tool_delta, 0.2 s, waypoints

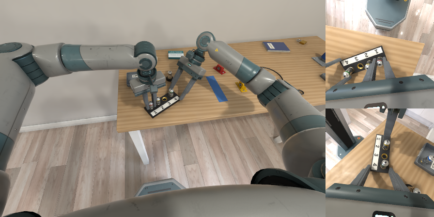R 68 527 462, -43 84 -34, -62 0 79, 70. L -57 521 381, 0 100 0, -89 0 -46, 23. Camera 552, 0 82 57, 100 0 0

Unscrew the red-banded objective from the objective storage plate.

R498499503500500500490 L500499500500500426477
